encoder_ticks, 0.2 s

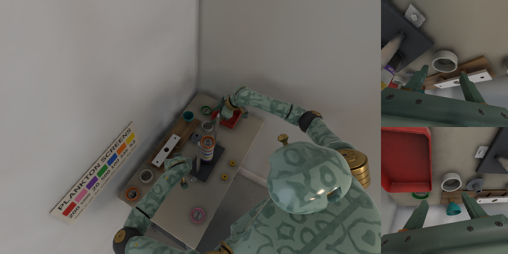R joints 62 39 -51 88 86 -79 15, 632 -194 87, 39 37 -85, -68 73 0, 72. L joints 68 34 -77 108 61 -80 67, 544 78 50, 47 -26 -85, 49 87 1, 69. Torso joints 246. Base. Camera 116 291 1051, 46 -30 -83, -57 -82 -1
2757,2488,1467,3045,3026,1148,2217,72,2818,2437,1168,3273,2747,1142,2812,69,246,0,0,2048

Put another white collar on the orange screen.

2766,2470,1471,2993,3097,1137,2071,72,2817,2437,1168,3272,2746,1143,2812,69,246,0,0,2048
